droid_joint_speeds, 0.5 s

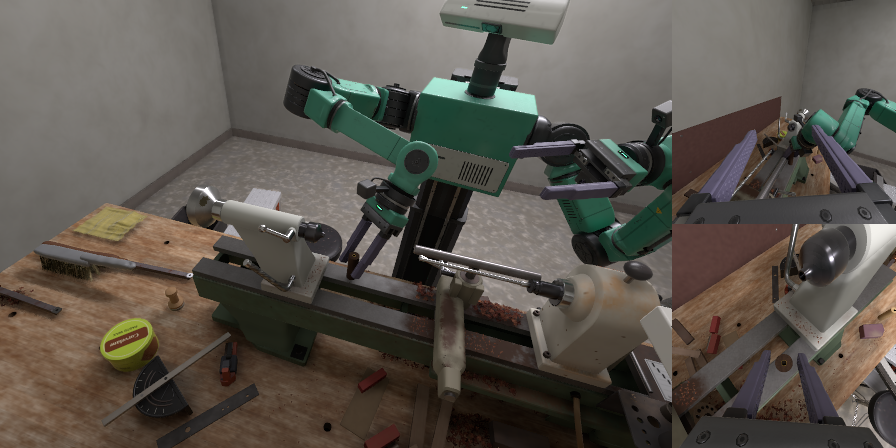R joints 110 40 -110 128 70 -91 -53, 479 -127 212, 45 -28 -85, -62 -78 -7, 38. L joints 17 39 20 129 -79 69 -12, 391 105 446, 52 -85 -7, -84 -52 17, 80. Torso joints 821. Camera 882 -10 660, -72 -28 -64, -41 91 7

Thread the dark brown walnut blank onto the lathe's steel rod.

[-0.01, -0.06, -0.37, 0.26, -0.74, -0.11, 0.07, 0.52, 0.00, 0.00, 0.00, 0.00, 0.00, 0.00, 0.00, 0.00, 0.000]
